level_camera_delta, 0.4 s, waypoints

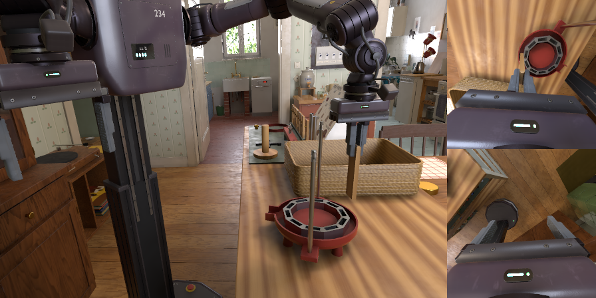R -222 111 355, 0 100 0, -65 0 -76, 110. L 292 220 608, 0 100 1, -100 0 -3, 9. Base. Camera 447, -2 31 95, 100 6 0

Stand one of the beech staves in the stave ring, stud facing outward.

R502498504499500500500 L494500492500515500491
